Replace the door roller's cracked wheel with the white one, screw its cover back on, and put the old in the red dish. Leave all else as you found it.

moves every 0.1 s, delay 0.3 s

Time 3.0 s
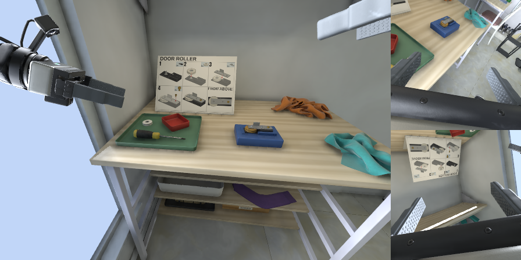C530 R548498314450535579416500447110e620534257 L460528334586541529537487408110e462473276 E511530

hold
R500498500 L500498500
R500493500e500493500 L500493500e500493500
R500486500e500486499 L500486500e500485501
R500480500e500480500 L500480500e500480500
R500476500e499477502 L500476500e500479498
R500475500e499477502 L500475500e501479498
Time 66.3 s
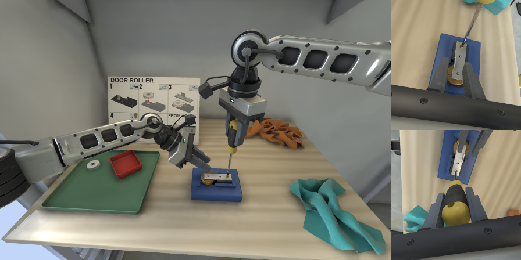C534 R524566335500600500477500597033e589517304 L509595339577564496494500400024e418551290 E491534

R500504500500486500500
R500504500499466500500
R501504500499451500500e501503500
R501504500500445500500
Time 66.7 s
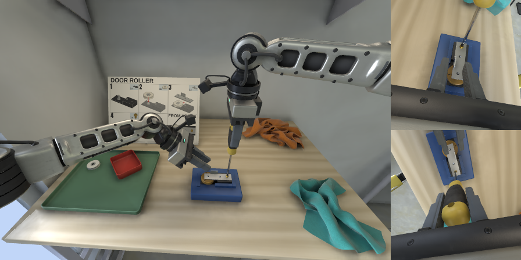C534 R524567335500600501502499600033e590518304 L509595339577564496494500400024e418551290 E491534

R501504500500444500500
R500504500500443500500
R500504500500443500500
R500504500500443500500
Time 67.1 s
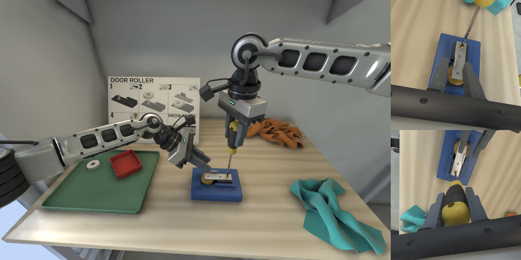C534 R524567335499600500437499578033e590519305 L509595339577564496494500400024e418551290 E491534

R501504500500443500500
R501504501499443500500e500504501
R500504501499443500500e499502501
R500504500500443500500
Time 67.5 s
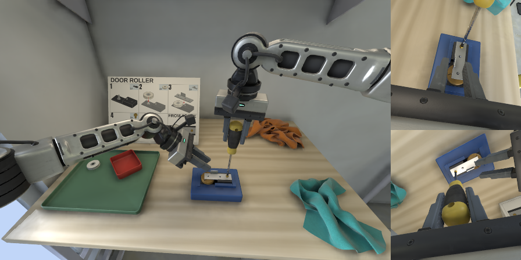C534 R524567335500600500400500505033e590521305 L509594339577564496494500400024e418551290 E491534

R500504500500443500500
R500504500500444500500
R500504500500444500500
R500504501500443500500
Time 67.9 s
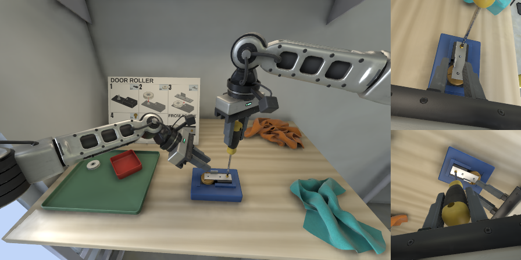C534 R524567335500600500430500429033e589523306 L509595339577564496494500400024e418551290 E491534

R500504501499443500500
R500504501499443500500e501503500
R500504500500443500500e501503500
R500504500500443500500e501503500
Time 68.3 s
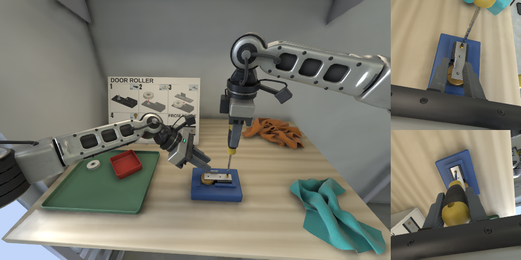C534 R524567335501600500505500400033e589525306 L509595339577564496494500400024e418551290 E491534

R500504500500443500500
R500504500500443500500
R500504500500447500500
R500504500499466500500
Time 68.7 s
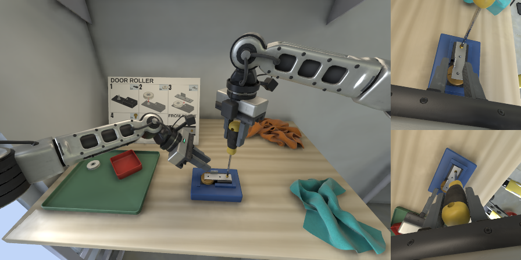C534 R524567335501600500578500437033e589525306 L509595339577564496494500400024e418551290 E491534

hold
hold
R500504500
hold
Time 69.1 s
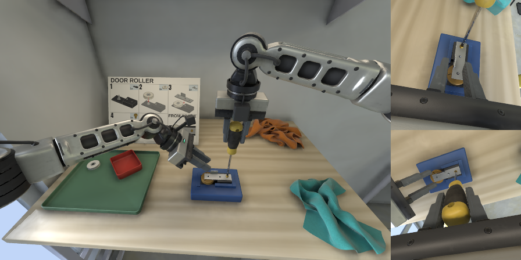C534 R524567335500600500600500492033e589526307 L509595339577564496494500400024e418551290 E491534

R500500500500499500500
R500496500500503500500
R500495500500522500500
R500496500500543500500
R500499500500553500500e500494499
R500500500500555500500
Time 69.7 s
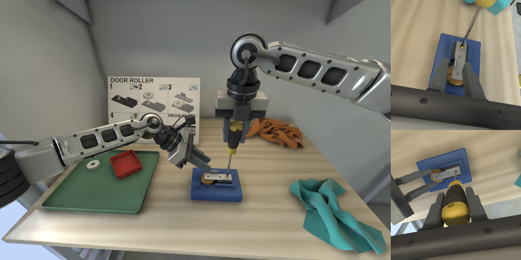C534 R524566335501600500600499491033e589526306 L509595339577564496494500400024e418551290 E491534

R500500500500556500500
R500500500500556500500
R500500500500555500500
R500499500501555500500e502494498
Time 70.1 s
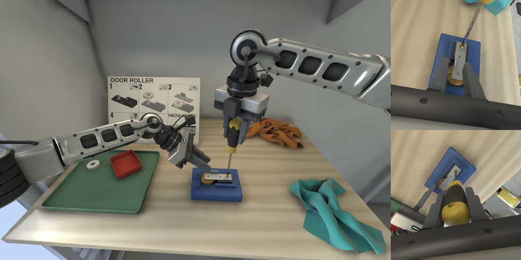C534 R524566335501600500560499420033e589524306 L509595339577564496494500400024e418551290 E491534

R501499500501556500500
R500500499500556501500
R500500499500555501500
R500500500500555500500
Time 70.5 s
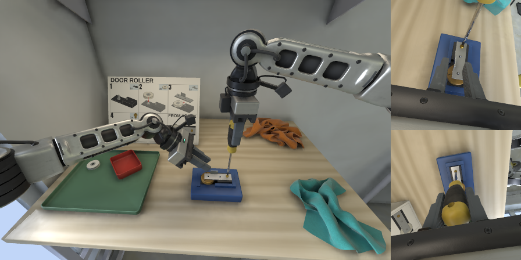C534 R524566335501600499491499400033e589523306 L509595339577564496494500400024e418551290 E491534

R500500500500556500500e501494498
R500500500500556500500
R500499500500555500500
R500500500500555500500
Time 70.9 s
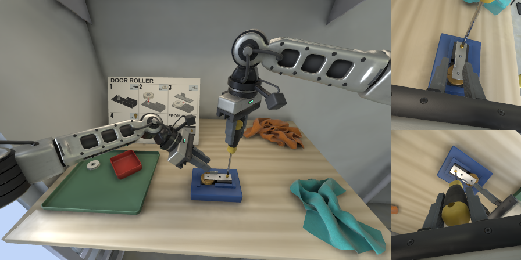C534 R524566335500600499420499440033e589522305 L509595339577564496494500400024e418551290 E491534

R500500500500555500500
R500500500500556500500e500492498
R500499500500556500500
R499499500500555500500
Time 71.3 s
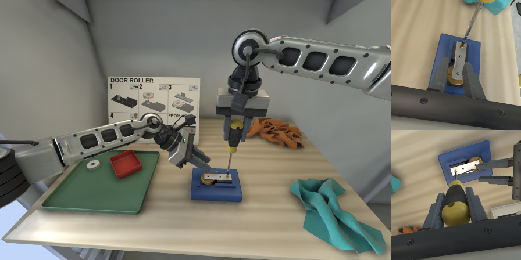C534 R524566335500600500404500529033e590519305 L509595339577564496494500400024e418551290 E491534

R499500500500555500500
R500501500500553500500
R500504500500541500500
R500508500500525500500
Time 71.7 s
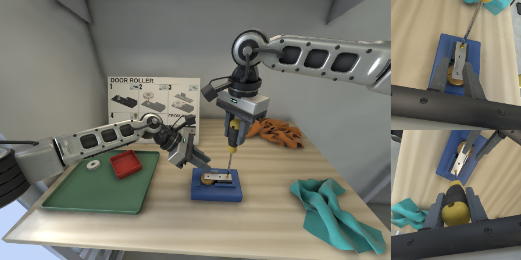C534 R524566335500600500458500591033e589517304 L509595339577564496494500400024e418551290 E491534

R500506500500504500500
R500504500500486500500
R500504500500467500500e501502500
R500504500500452500500e502504500
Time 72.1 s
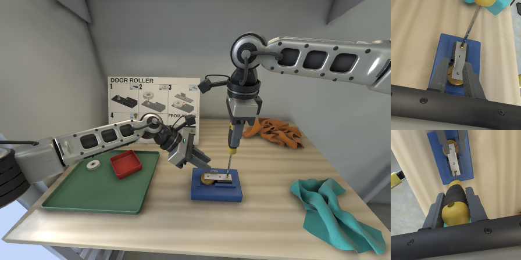C534 R524567335500600501508499600033e589516304 L509595339577564496494500400024e418551290 E491534

R501504500500446500500e502505500
R501504500499445500500
R501504500499445500500
R500504500500445500500
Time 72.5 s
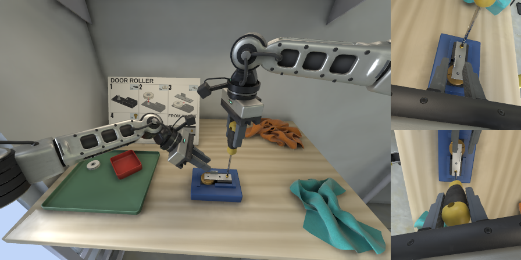C534 R524567335500600501455499590033e590517304 L509595339577564496494500400024e418551290 E491534

R500504500500445500500
R501504500500445500500
R501504500499445500500
R501504500499445500500e500504501
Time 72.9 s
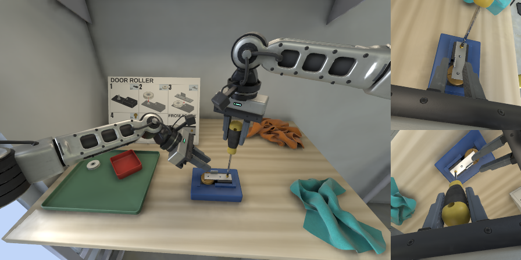C534 R524567335500600500404500530033e589520305 L509595339577564496494500400024e418551290 E491534

R500504500500445500500e499502501
R500504500500445500500
R500504501499444500500
R501504501499444500500
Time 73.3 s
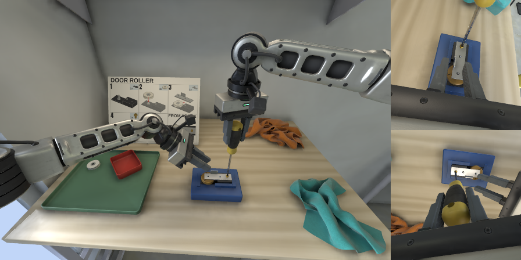C534 R524567335500600500413500451033e589521305 L509595339577564496494500400024e418551290 E491534

R500504500500445500500
R500504500500445500500
R500504501500445500500e499503501
R500504501499445500500e501503500
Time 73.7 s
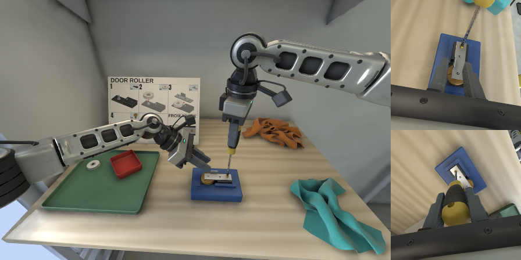C534 R524567335500600499476500403033e589523306 L509595339577564496494500400024e418551290 E491534

R500504500500445500500e499503501
R500504500500445500500
R500504500500445500500
R500504500500445500500
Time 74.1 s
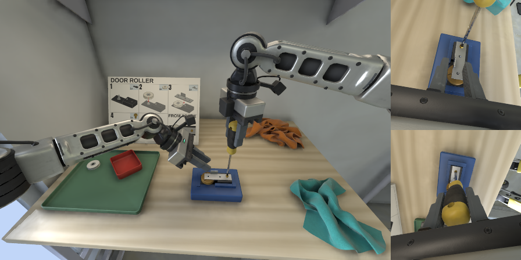C534 R524567336501600500554499416033e589524306 L509595339577564496494500400024e418551290 E491534

R500504500500445500500
R500504500499445500500
R500504500499445500500
R500504500500444500500e500501500
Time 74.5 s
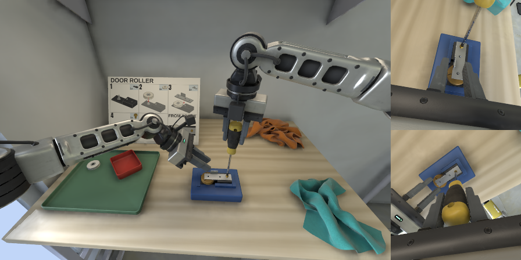C534 R524567335501600501598500481033e589526306 L509595339577564496494500400024e418551290 E491534

R500504500500444500500
R500504500500449500500
R500504500500468500500
R500504500500487500500
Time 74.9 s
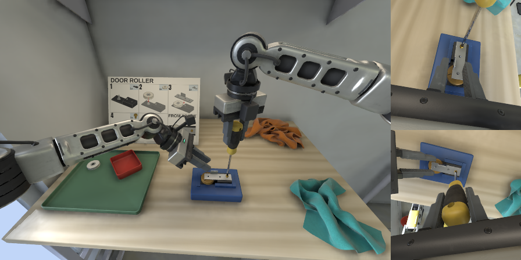C534 R524567335500600501581499558033e589527307 L509595339577564496494500400024e418551290 E491534

hold
hold
R500501500500501500500 L508502500500500500497
R500497500500502500500 L515504500500499500500
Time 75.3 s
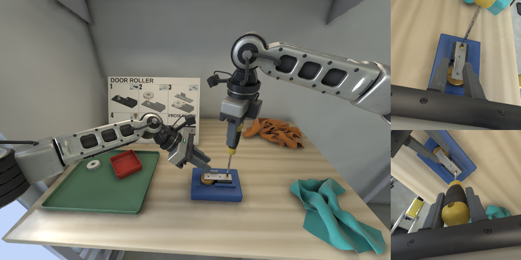C534 R524567335500600501554499584033e589527307 L509595339577564496494500400024e418551290 E491534

R501490501500504500500 L516508499
R503484503501508499500 L512512499500499501500
R507485507503511497500 L507514499
R512488510505513496500 L502512500500499500500
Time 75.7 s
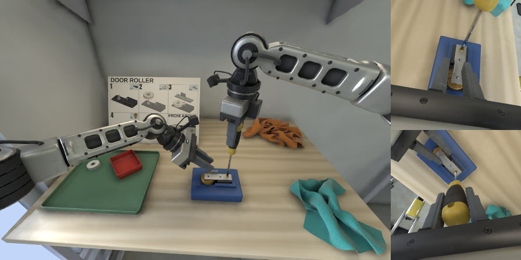C534 R524566335500600501556499583033e589526306 L513596339577564496495500400021e421552291 E491534

R514490511505514495500e503487496 L500508500
R514490512505514495500e501483496 L500505500500500500479
R510493509505511496500e502487496
R506496505503507498500
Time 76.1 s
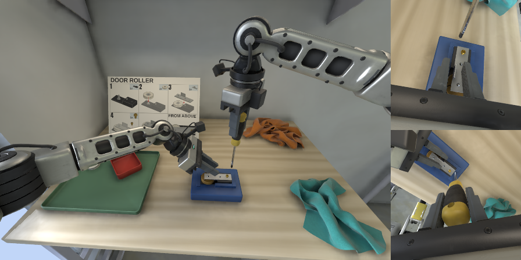C534 R528560338505600505569493572033e589522306 L516601339576564497496500400021e423554291 E491534

R503498503501503499500
hold
R500500500
hold
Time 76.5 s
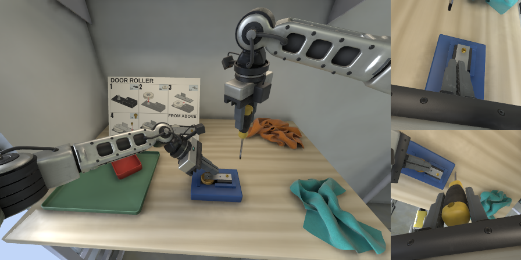C534 R532557342511599510578486561033e589519305 L516602339576565497496500400002e423554291 E491534

hold
L500499500
L500497500
L500493500
L500489500
L500488500
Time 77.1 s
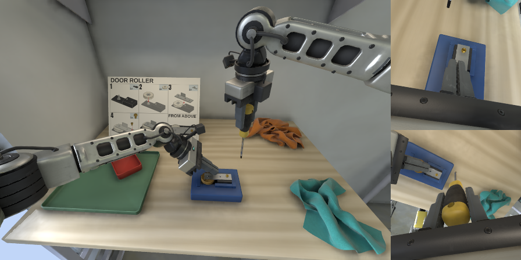C534 R532557342511599510578485561033e589519305 L516602339576565497496500400002e423554291 E491534

L500490500
L500494500
hold
hold
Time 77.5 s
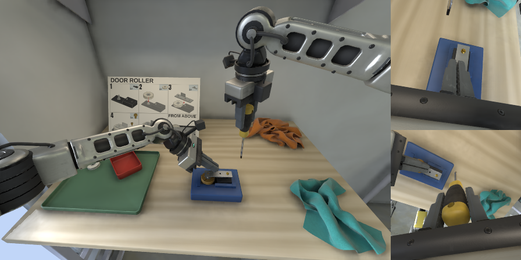C534 R532557342511599510578485561033e589519305 L516597339576565497496500400002e422552291 E491534

hold
L499501494
L497501486
L495500475
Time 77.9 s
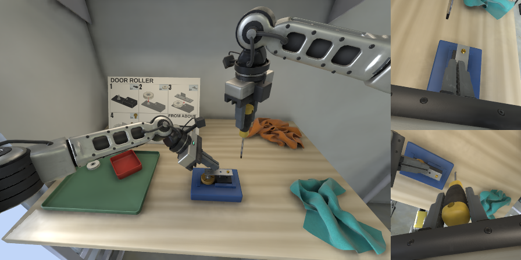C534 R532557342511599510578485561033e589519305 L516596339576565497496500400002e422551291 E491534

L493500466
L492503461
L493506462
L494512469
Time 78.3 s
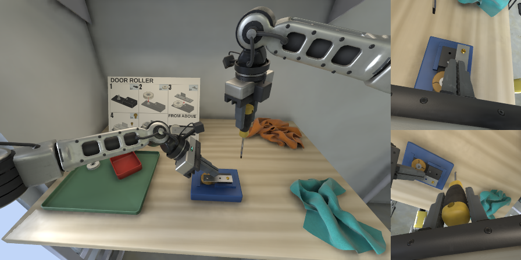C534 R532557342511599510578485561033e589519305 L514597329576565497496500400002e414550288 E491534

L495518476e490502494
L497524484
L498528490
L499526494
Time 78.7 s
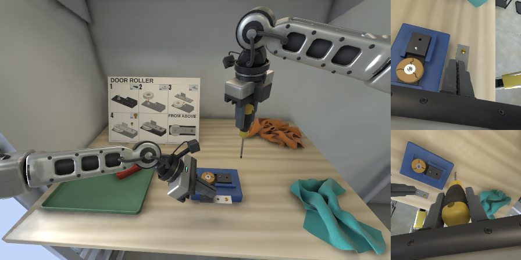C534 R532557342511599510578485561033e589519305 L512602315576565497496500400002e407550284 E491534

L499520497
L500513499
L500508499500500500516
L500503500
